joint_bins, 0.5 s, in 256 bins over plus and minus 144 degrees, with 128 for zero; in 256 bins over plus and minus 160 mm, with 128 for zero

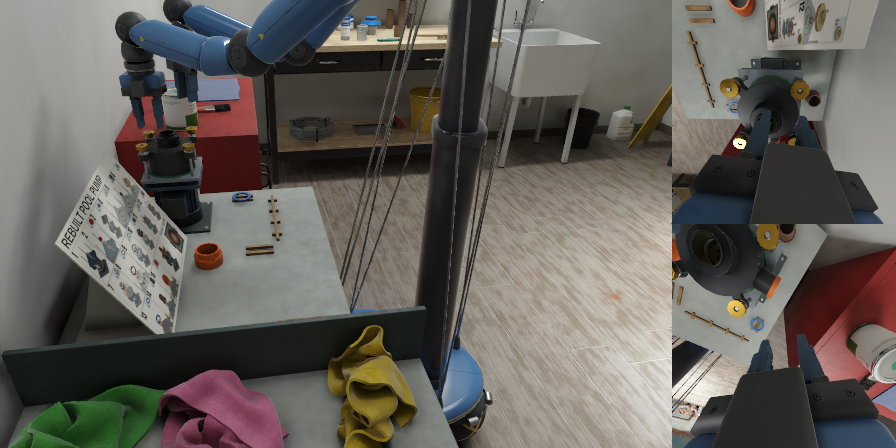R joints -7 33 80 0 -111 -52, 618 -147 317, 3 0 -100, 86 -52 2, 37. L joints -18 43 58 0 -101 115, 646 36 298, -1 0 -100, 99 12 -1, 37. Torso joints 833. Base. Camera 31 1197 724, 10 -86 -50, -99 -13 1

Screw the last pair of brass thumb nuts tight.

126 127 128 128 128 99 100 130 128 126 128 130 157 101 128 128 128 128
